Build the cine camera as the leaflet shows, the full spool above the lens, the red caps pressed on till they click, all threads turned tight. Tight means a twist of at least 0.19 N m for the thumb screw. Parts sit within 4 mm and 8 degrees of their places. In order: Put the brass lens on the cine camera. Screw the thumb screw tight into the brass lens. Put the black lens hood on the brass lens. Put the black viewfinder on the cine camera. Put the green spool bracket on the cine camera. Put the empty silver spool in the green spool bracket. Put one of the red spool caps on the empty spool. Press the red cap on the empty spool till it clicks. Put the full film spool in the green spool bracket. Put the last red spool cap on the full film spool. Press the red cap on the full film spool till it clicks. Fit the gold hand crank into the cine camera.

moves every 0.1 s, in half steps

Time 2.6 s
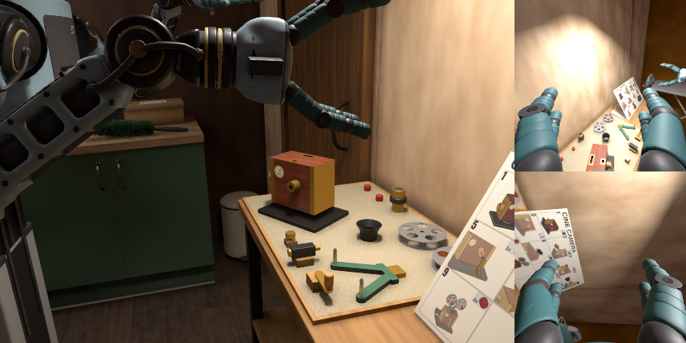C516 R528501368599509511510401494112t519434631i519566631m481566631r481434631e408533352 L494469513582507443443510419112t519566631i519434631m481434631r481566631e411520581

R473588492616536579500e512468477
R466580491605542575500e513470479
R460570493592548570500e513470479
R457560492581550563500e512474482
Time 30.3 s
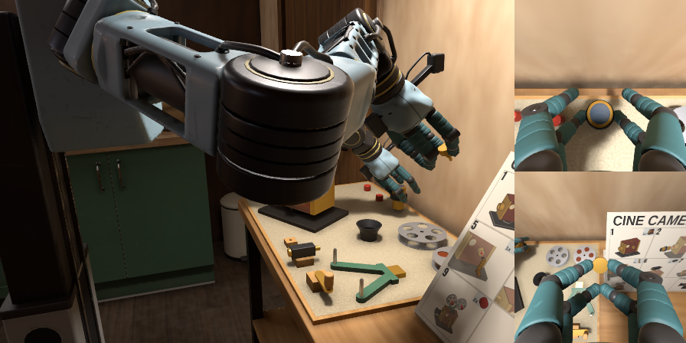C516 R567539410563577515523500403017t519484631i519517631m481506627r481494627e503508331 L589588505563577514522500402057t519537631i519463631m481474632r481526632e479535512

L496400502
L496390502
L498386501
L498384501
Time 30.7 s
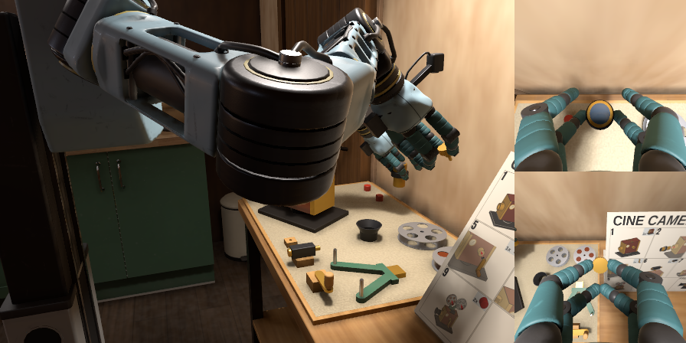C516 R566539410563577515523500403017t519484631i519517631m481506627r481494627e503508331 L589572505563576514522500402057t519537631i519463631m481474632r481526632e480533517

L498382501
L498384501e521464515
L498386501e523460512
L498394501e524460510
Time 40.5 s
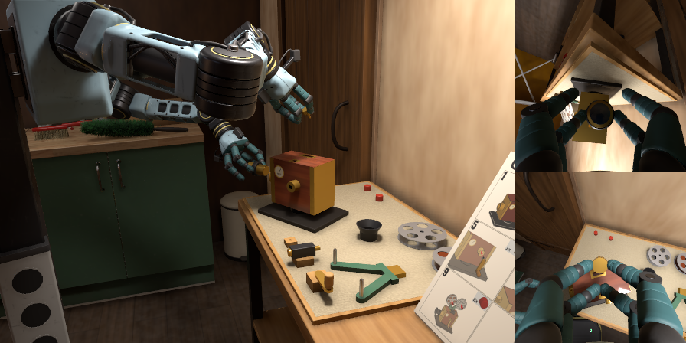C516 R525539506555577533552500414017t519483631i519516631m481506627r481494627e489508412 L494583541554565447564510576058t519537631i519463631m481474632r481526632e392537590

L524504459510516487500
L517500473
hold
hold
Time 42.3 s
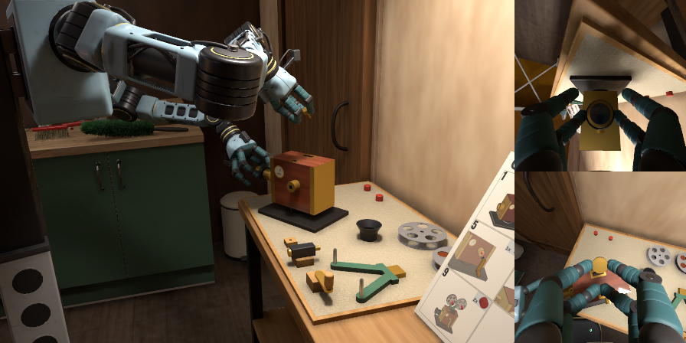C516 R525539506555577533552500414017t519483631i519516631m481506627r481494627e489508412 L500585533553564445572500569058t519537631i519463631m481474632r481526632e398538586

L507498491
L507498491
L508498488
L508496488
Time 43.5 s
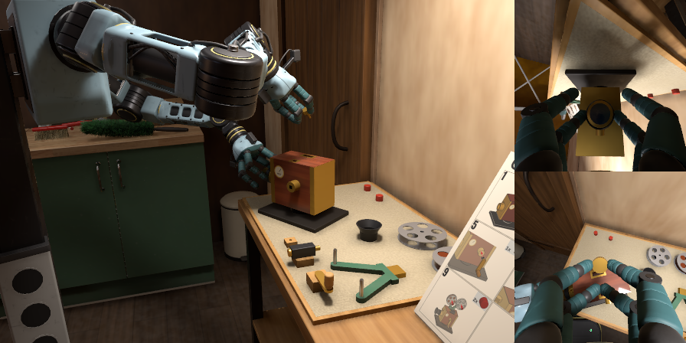C516 R525539506555577533552500414017t519483631i519516631m481506627r481494627e489508412 L505585528553564445572500569058t519537631i519463631m481474632r481526632e403538582

hold
hold
R494500500495486498500 Lm500506499r500494499
R488502498488468497500 Lm500499500r500499500
R482506499479446496500 Lt500501500i500499500m500498500r500502500
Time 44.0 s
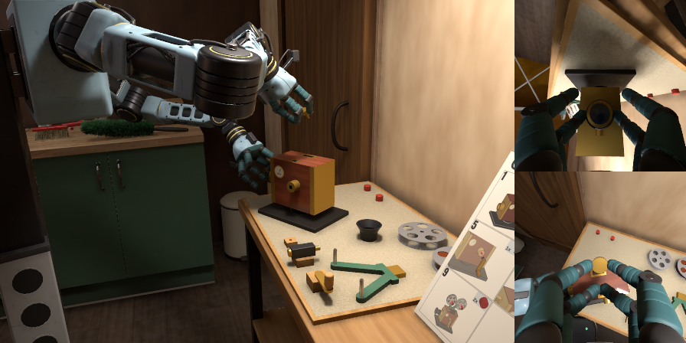C516 R525539506553577536559497420017t519483631i519516631m481506627r481494627e489508411 L505584528553564445572500569058t519537631i519463631m481472632r481527632e403538582

R478508499472430495500 L496498502t500498500i500502500
R474510500469418494500 L490500507t500497500i500503500
R474510500467412494500 L485500511500498500500
R472510501467410494500 L481502517
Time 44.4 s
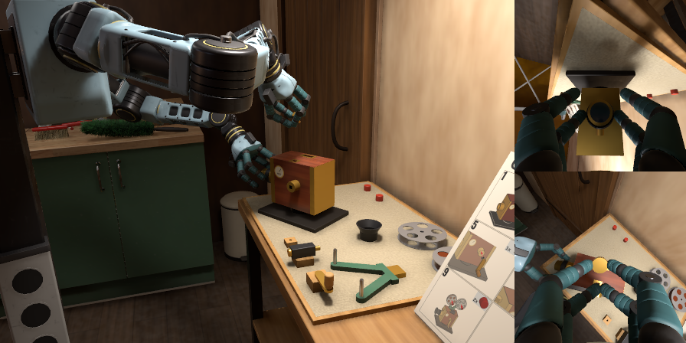C516 R521541506538583542587483454017t519483631i519516631m481506627r481494627e488505408 L504585529553564445572500570053t519534631i519465631m481472632r481529632e402538582

R473508503465408495500 L481500517
R471510504465408493500
R471510504465408493500 Lm500496499r500504499
R471510504465408493500e520496531 L494500502m500493499r500507499
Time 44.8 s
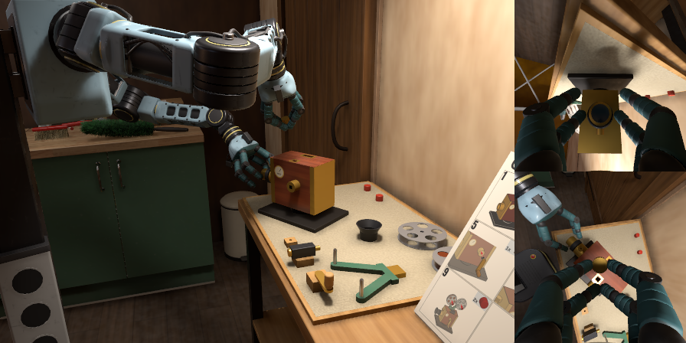C516 R516543506520590540597476506017t519483631i519516631m481506627r481494627e489504410 L502585531554564445572500570052t519534631i519466631m481470632r481530632e400538584

R473510503465408493500 L496500502m500494499r500506499
R473510503465408493500
R471510504465408493500
R469510504465408493500
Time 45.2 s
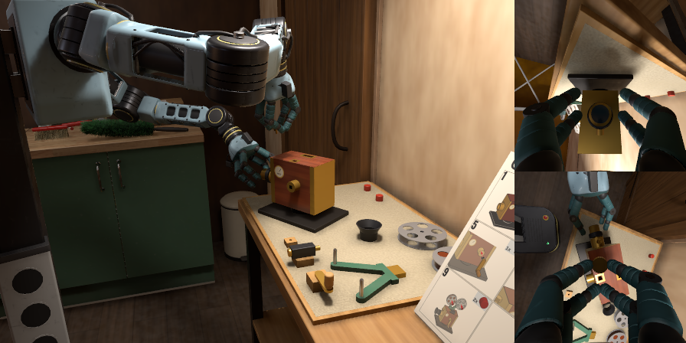C516 R512545506506596528580479557017t519483631i519516631m481506627r481494627e492504416 L502585531554564445572500570052t519534631i519466631m481465631r481535631e400538584

R469510504465408493500
R469512504465410493500 Lm500501500r500499500
R470512506465410493500
R473512507467408494500
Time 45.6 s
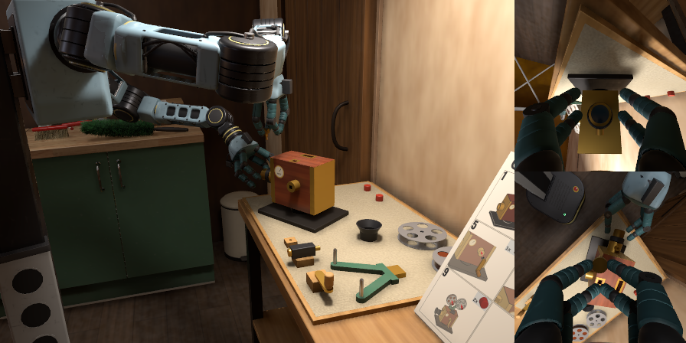C516 R507547506500600510541491591017t519483631i519516631m481506627r481494627e495504425 L502585531554564445572500570052t519534631i519466631m481466631r481534631e400538584

R475510508472408495500
R481512512480406498500e511492547
R487512516485404500500
R493512520488404503500
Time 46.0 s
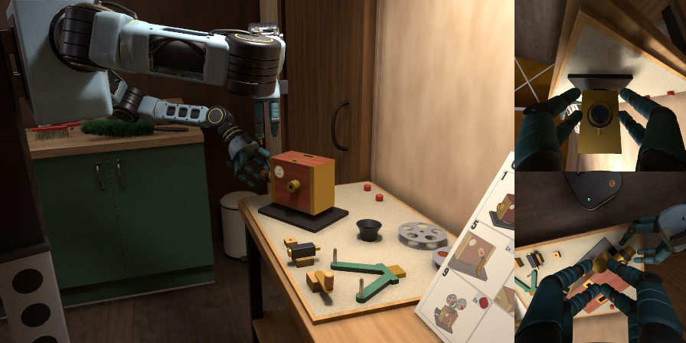C516 R505549508499600498490502599017t519483631i519516631m481506627r481494627e497504433 L502585531554564445572500570052t519534631i519466631m481466631r481534631e400538584

R498512525490404502500
R500512526493404503500
R501514528493402503500
R501512528493402503500
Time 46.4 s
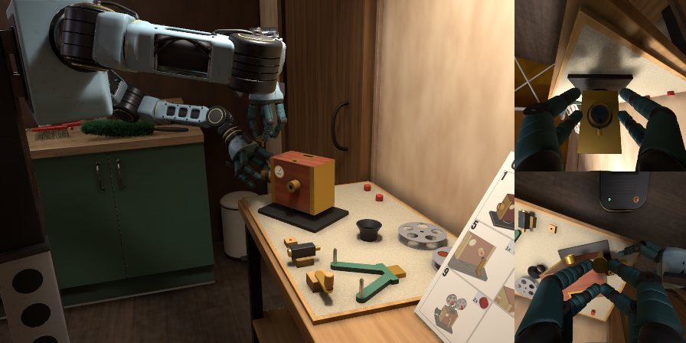C516 R505552512500600493441506580017t519483631i519516631m481506627r481494627e498503440 L502585531554564445572500570052t519534631i519466631m481466631r481534631e400538584

R500512526493402503500
R500512526493402503500
R500512526493402503500
R500512526491402504500e500490537
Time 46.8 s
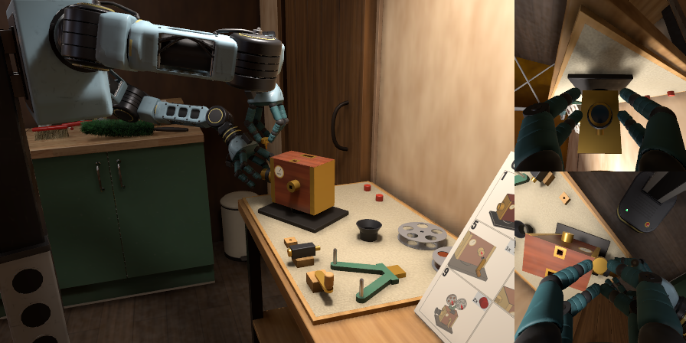C516 R506554517503599489408507538017t519483631i519516631m481506627r481494627e498503446 L502585531554564445572500570052t519534631i519466631m481466631r481534631e400538584

R500512526491404504500e500486537
R501512528493402503500
R501512528493402503500
R500512526493402503500
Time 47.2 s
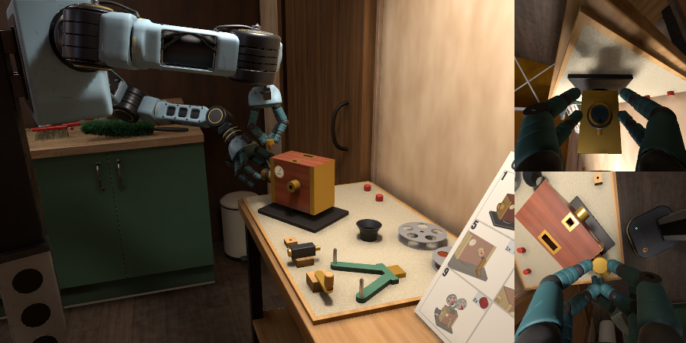C516 R506556521507599487401505484017t519483631i519516631m481506627r481494627e498501451 L502585531554564445572500570052t519534631i519466631m481466631r481534631e400538584

R502514525492404501500
R501520523492410501500
R500528522494420502500
R500538515496440502500
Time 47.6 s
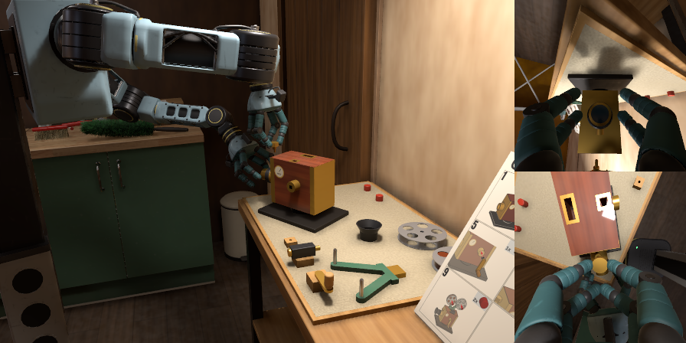C516 R507560525512598487420502440017t519483631i519516631m481506627r481494627e498501455 L502585531554564445572500570052t519534631i519466631m481466631r481534631e400538584

R499542507498462501500
R497534503498480501500
hold
R497506499
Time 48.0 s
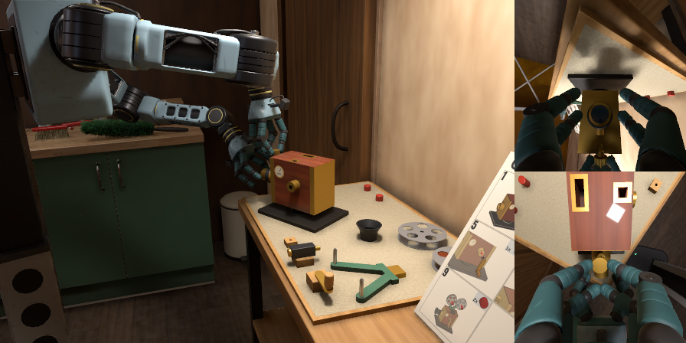C516 R507565526513598488428501430017t519483631i519516631m481506627r481494627e497503456 L502585531554564445572500570052t519534631i519466631m481466631r481534631e400538584

hold
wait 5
Lt500495500i500505500m500505500r500495500
R497500499
R499502498 Li500505500m500505500r500495500
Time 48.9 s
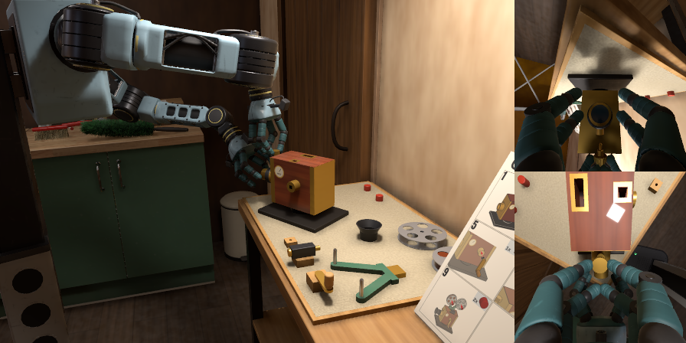C516 R507565526513598488428501430017t519483631i519516631m481506627r481494627e497504456 L502585531554564445572500570046t519531631i519468631m481469631r481531631e400538584

R499504498 Lt500495500i500505500m500505500r500495500
R498506496 Li500506499m500507499r500493499
R498508496501500502500 Lt500487497i500519495m500520494r500480494
R498508496 Lt500496499i500507498m500507498r500493498
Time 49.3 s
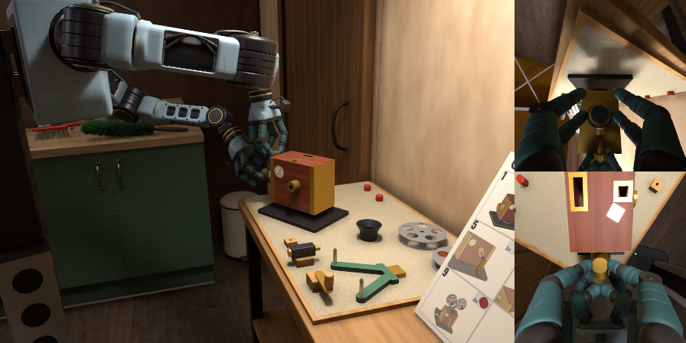C516 R507566525513598488428501430017t519483631i519516631m481506627r481494627e497504456 L502585531554564445572500570033t519525630i519476630m481477630r481523631e400538584

R500508496 L499498498t500501501i500498501m500497501r500503501
R498508496 L500498496t500506502m500494501r500506501
R498510496 L502498495m500495501r500505501
R499510498 L502498495m500497501r500503501
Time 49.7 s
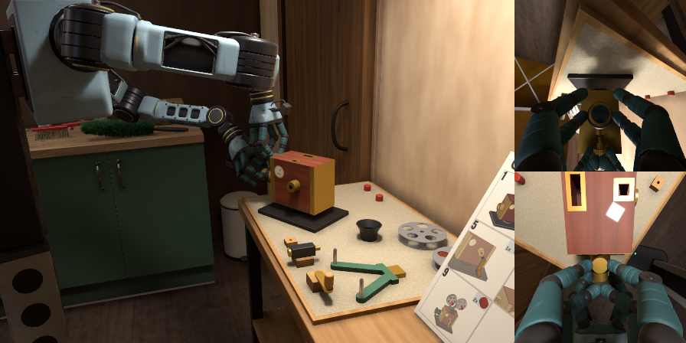C516 R507568525512599488428500430017t519483631i519516631m481506627r481494627e497505455 L502585531554564445572500570034t519526631i519475631m481474631r481526631e400538584

R499512498 L502498495m500499500r500501500
R498510501 Lm500501500r500499500
R497508499 Lm500501500r500499500
R497504499
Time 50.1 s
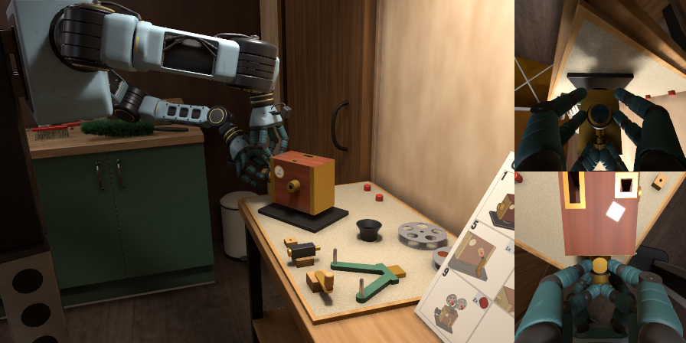C516 R507570525512599488428500430017t519483631i519516631m481506627r481494627e497506456 L503585530553564445572500570036t519526631i519474631m481473631r481527631e400538583

R497502499
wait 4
R499500498
hold
hold
Rt500516494i500475488m500487493r500513493
R497498499500504500500t500520491i500469483m500481489r500519489
R501498502500520500500
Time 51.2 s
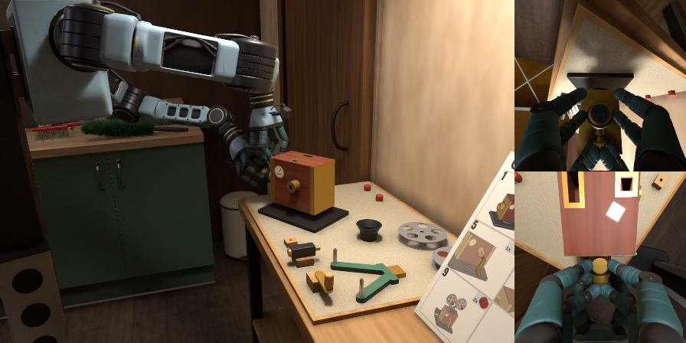C516 R507570525512599488428500431016t519484631i519516631m481505627r481495627e497506455 L502585530554564445572500570036t519526631i519474631m481473631r481527631e401538583

R503498503500540500500t500521490i500468482m500480488r500520488
R506498504500556500500t500520491
R506498504500560500500
R503498503500546500500
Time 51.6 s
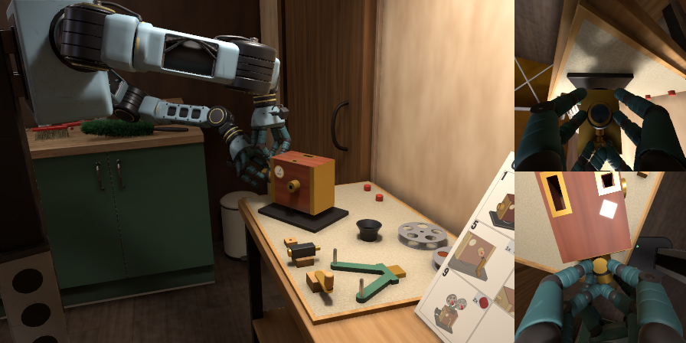C516 R508570526508599485413500450015t518484630i519516631m481505627r481495627e496507458 L502585530554564445572500570036t519526631i519474631m481473631r481527631e400538583

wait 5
Lm500501500
hold
hold
hold
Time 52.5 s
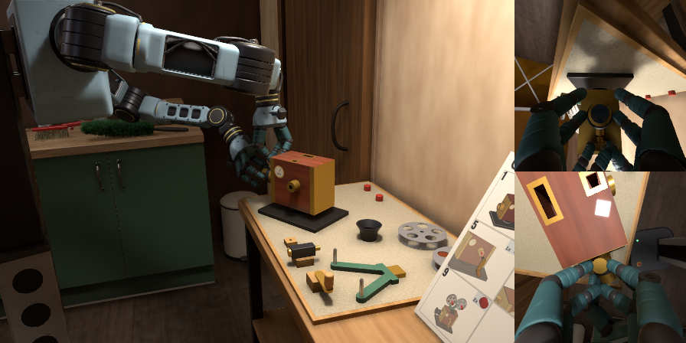C516 R509570526507599485408500460015t518484630i519515631m481505627r481495627e496507459 L503585530554564445572500570036t519526631i519474631m481473631r481527631e400538583

Rt501515495i499475488m500487494r500513494
R495496498499494498500t501511497i499481492m500492497r500508497e502492504
R490496496499460498500t501508498i499485494m500496499r500504499e504488494 Lm500501499
R485498491499422498500t501507498i499488495m500499499r500501499e507488480
R483498485500390500500t501506498i499490496m500501500r500499500e509486466
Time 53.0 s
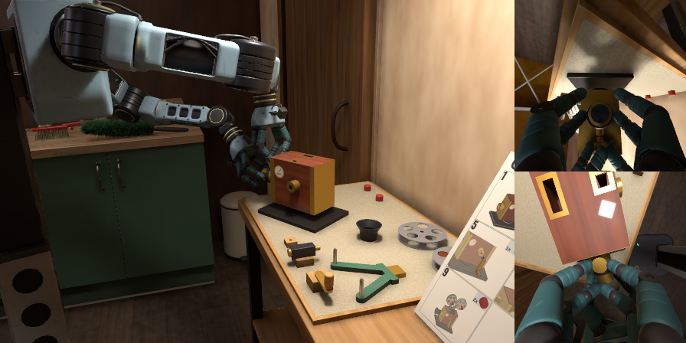C516 R508570526510598486416501445017t519483631i519516631m481506628r481494628e496506457 L503585530553564445572500570036t519526631i519474631m481473631r481527631e400538583

R481498482500382500500t500505499i499491497m500502501r500498501
R487498486500410500500i499493498m500502501r500498501 Lm500501500
R492498491500448500500t499504499i499494498m500502501r500497501 Lm500500501
Ri499495499m500503501
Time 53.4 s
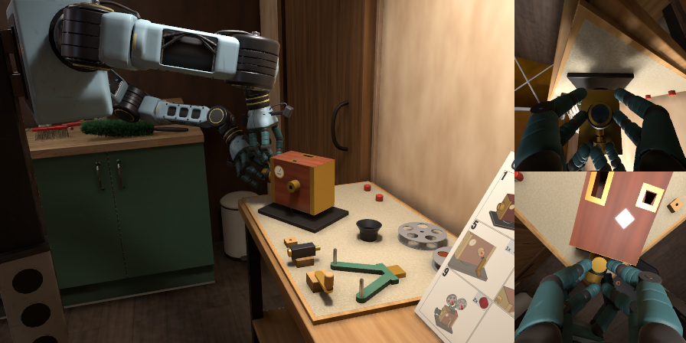C516 R506570524516598493456501410018t519482632i519516631m481508629r481492629e498504452 L502585530554564445572500570036t519526631i519474631m481474631r481527631e400538583

Ri499496499
Rr500498501
Rt500504499
hold
Rm500501500
R501500497r500499500
hold
Ri499496499
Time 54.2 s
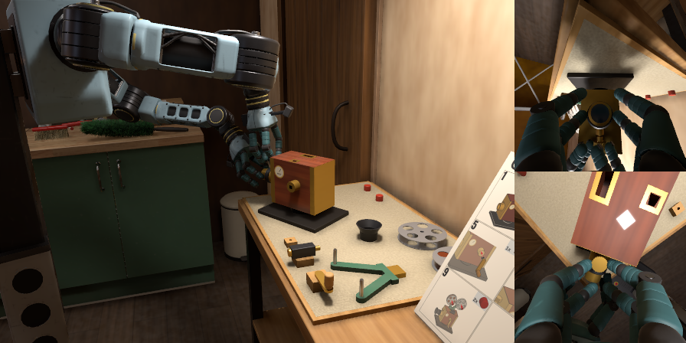C516 R506570524516599493458501409018t519482632i519516631m481511630r481489630e498504451 L502585530554564445572500570036t519526631i519474631m481473631r481527631e401538583

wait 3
R500502496t500506498i500494498m500498500r500502500
R501502497498506501500t500511496i500486494m500490496r500510496
R505502502498540501500t500518492i500475488m500480490r500520490
R510502509498580501500t500523489i500469483m500476485r500525485
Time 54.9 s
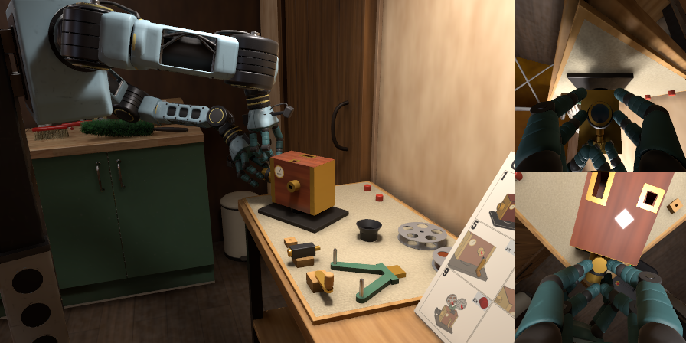C516 R506570524515598491449500414016t518483631i519515631m481505628r481494628e498504452 L502585530554564445572500570036t519526631i519474631m481473631r481527631e401538583

R515500511500612500500m500480487r500521487
R517500510500620500500i500469483m500480488
R513500505500592500500
R507500501
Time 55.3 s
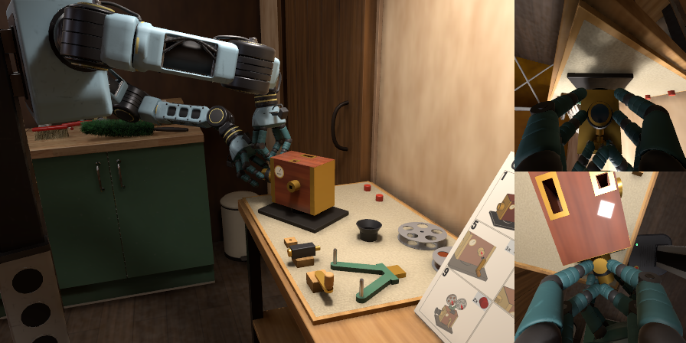C516 R508570526508598484413499451015t518485630i519516631m481505627r481495628e496507458 L502585530554564445572500570036t519526631i519474631m481473632r481527631e401538583

hold
R501500497501508497500
hold
hold
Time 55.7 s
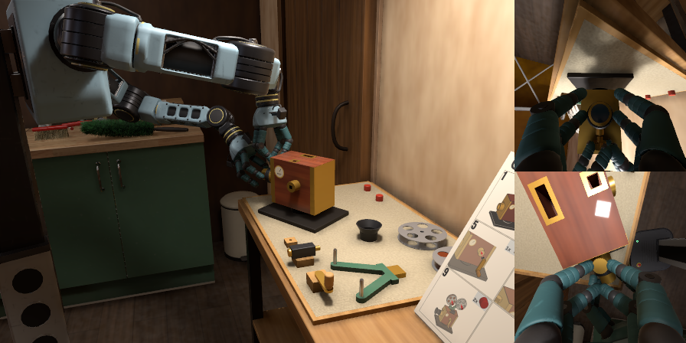C516 R509570526507598484408500460015t518485630i519516631m481505627r481495628e496507459 L502585530554564445572500570036t519526631i519474631m481473632r481527631e401538583

hold
R498500496t501516494i499475488m500487493r500514492
R496500495500494500500t501512496i499480492m500492496r500509496
R492500492500460500500t501509497i499484494m500496498r500505498e504490490
R486500488500420500500t501508498i499488496m500498500r500502500
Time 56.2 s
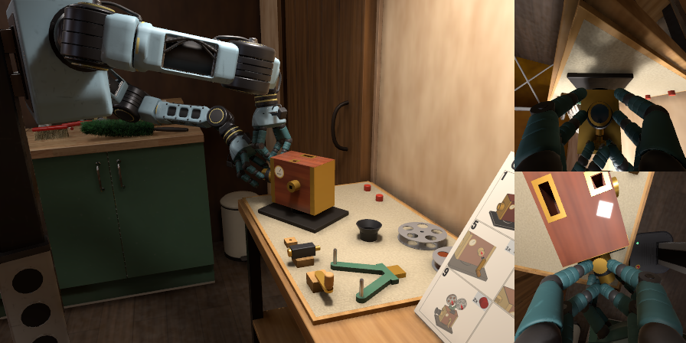C516 R508570526509598485413500451016t518484631i519516631m481506628r481494628e496507458 L502585530554564445572500570036t519526631i519474631m481473632r481527631e401538583

R484500483500388500500t501506498i498490496m500500501r500500499
R483500479500380500500i498491497m500501500r500499500
R487500484501410502500t500505498i498492497m500502500r500498500
R492500491501448502500t500505499i498494498m500502500r500498501
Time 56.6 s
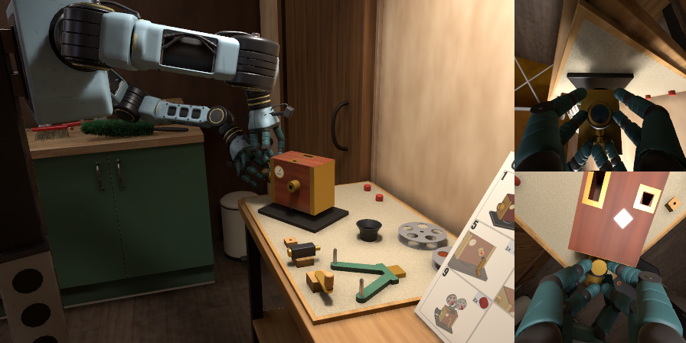C516 R507570523516598492454500411017t519482631i519515631m481508629r481492629e497504452 L503585530553564445572500570036t519526631i519474631m481473632r481527631e401538583

Ri498495499m500502501
Rt499505499i498496499m500502501r500498501
Ri499496499m500502501 Lm500500499
Ri499496499
Rt499510497i499488496m500494498r500506498
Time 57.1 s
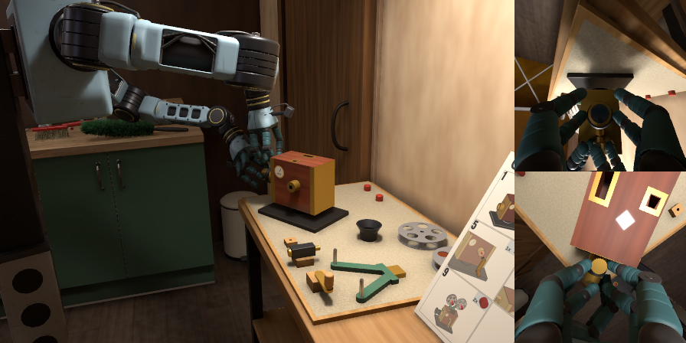C516 R506570523516598493458500409018t519482632i519516631m481510629r481490629e498504451 L502585530554564445572500570036t519526631i519474631m481473631r481527631e401538583

R497500499t500517493i499478490m500484492r500516492
R499500503500520500500t500524489i499469483m500475485r500525485
R503500507500560500500i499469483
R507500512500596500500i499469483
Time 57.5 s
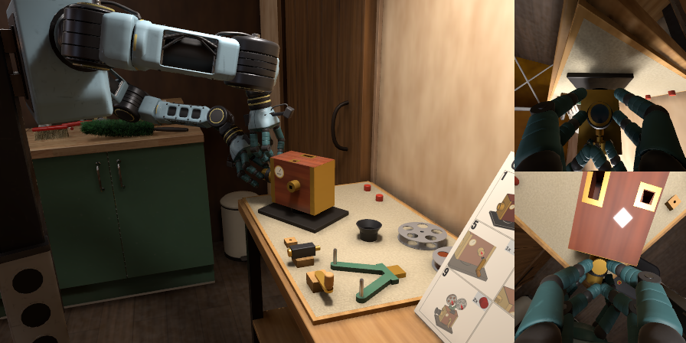C516 R507570524514599490444500417015t519484631i519515631m481505628r481495628e497505453 L503585530554564445572500570036t519526631i519474631m481473631r481527631e401538583

R513498514500620500500i499469483e490510543
R511500511500608500500i499469483e491506536
R507498506500572500500
hold
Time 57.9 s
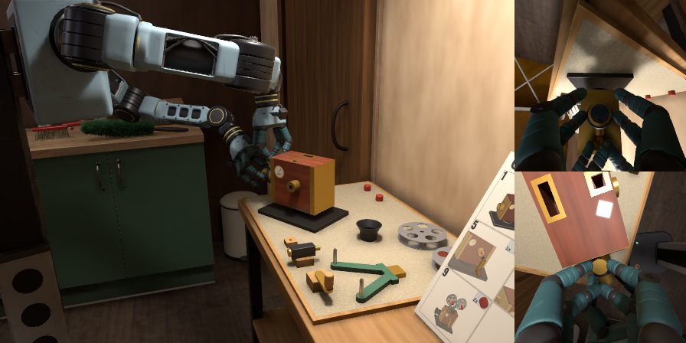C516 R509570525507598484409499458015t518484631i519515631m481505628r481495628e496506458 L503585530554564445572500570036t519526631i519474631m481473631r481527631e401538583

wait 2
R497500499
Rt500519491i499472485m500482489r500518489
Rt500515494i499478490m500488494r500511494
R495498498502496499500t501512496i499483493m500493497r500507497
R491498493502462499500t501509497i499486495m500496498r500504498
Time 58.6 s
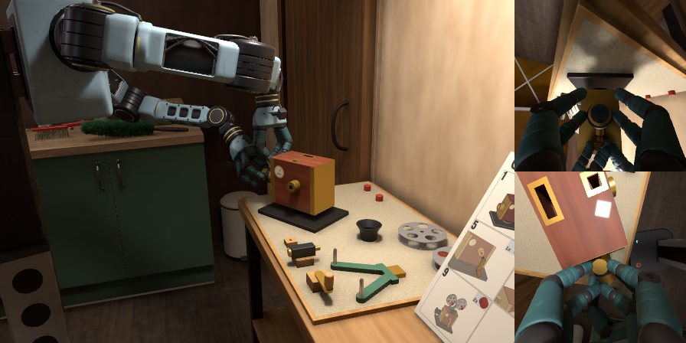C516 R509570526507598484409500459016t518484631i519515631m481506628r481494628e496506459 L502585530554564445572500570036t519526631i519474631m481473631r481527631e400538583

R485500489500422500500t501508497i499489496m500498499r500501499
R482500484500390500500t500507498i499491497m500499500r500500501
R482500484500380500500t500506498i499492497m500501500r500499500 Lm500501501
R486498487500410500500i499494498m500502501r500499501
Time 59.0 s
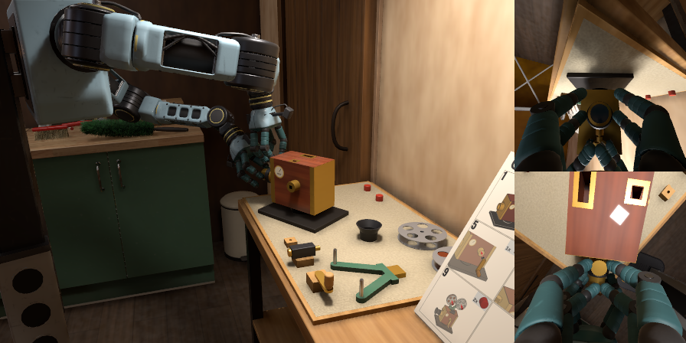C516 R507570523514599491445500416017t520483631i519515631m481507629r481492629e497505454 L503585530553564445572500570036t519526631i519474631m481473631r481527631e400538583

R488498492500446500500t499506499i499495499m500502501r500499501
Rt499506499i499496499m500502501r500498501
Ri499496499 Lm500501500
Rt499506498
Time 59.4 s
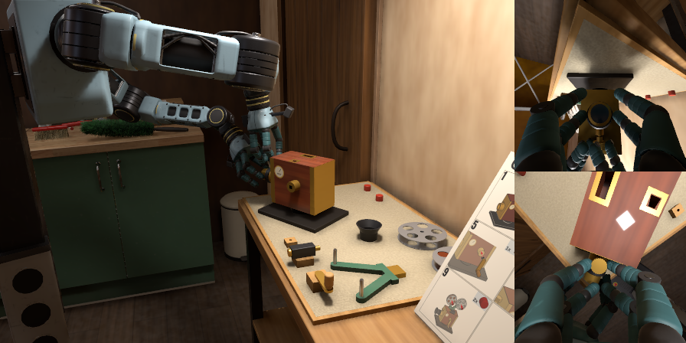C516 R506570523516598493459500409018t520482632i519516631m481509630r481491630e498504451 L502585530553564445572500570036t519526631i519474631m481473632r481527631e400538583

Ri499496499m500501500r500499500 Lm500501499
Ri499496499m500501500r500499500
Rt499509497i499492498m500497499r500503499
Rt499516494i500482492m500487494r500513494
